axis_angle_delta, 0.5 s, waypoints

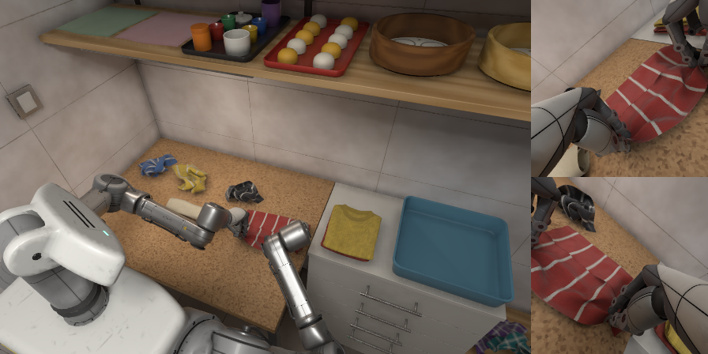R 598 -149 825, -2 1 -100, 98 21 -1, 0, tips 17 42 135, 26 55 135, 7 54 136, -11 47 60. L 573 48 826, -2 0 -100, -99 10 2, 0, tips 16 -38 137, 26 -54 136, 6 -53 136, -11 -46 60. Base. Camera -28 -374 1806, 64 33 -69, 41 -91 -5

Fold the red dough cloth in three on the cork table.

right position: -0.1 -0.2 2.5; rotation: 0.73 0.59 -0.35 5.5; thumb: 0.2 2.1 -0.8; index: -0.3 -0.8 -0.3; middle: -0.2 -0.8 -0.4; ring: 0.0 -0.1 0.0
left position: 0.7 0.4 2.5; rotation: -0.93 0.37 0.00 5.1; thumb: 0.4 -2.7 -0.9; index: -0.3 0.9 -0.3; middle: 0.0 1.0 -0.5; ring: 0.0 0.0 0.0
base: 0.0 0.0 0.0
